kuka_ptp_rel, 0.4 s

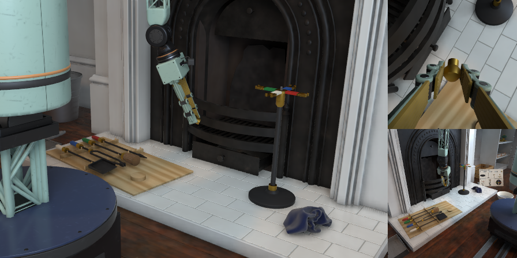R joints -13 83 91 -102 22 2, 835 55 296, 24 -32 -92, -92 -38 -11, 34. Torso joints 9. Base. Camera -619 -953 794, 79 54 -30, 58 -82 3

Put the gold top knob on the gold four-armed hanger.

PTP_REL {A1 9.05, A2 -7.61, A3 5.55, A4 4.80, A5 -11.97, A6 4.03}
GRIP(1.3)
